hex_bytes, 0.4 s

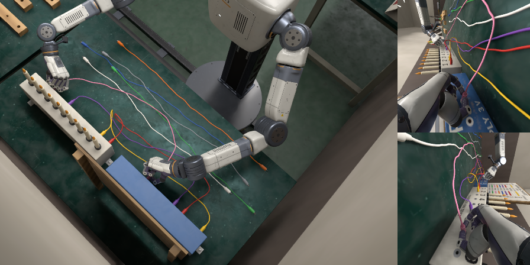R -453 1442 706, -41 70 -58, 82 0 -58, 1, tips 19 35 106, 19 58 108, 7 46 63, -10 43 56, -22 42 51. L -65 1443 351, -54 70 -47, 66 0 -76, 1, tips 20 -35 106, 20 -58 108, 7 -45 62, -10 -43 56, -22 -42 51. Base. Camera 1490, 8 93 35, 100 -9 0

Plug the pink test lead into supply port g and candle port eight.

7C67F3841800800800FF98008008008008008008008008008008008008008008007C980883E815806815FFF800800800800800800800800800800800800800800800800800800
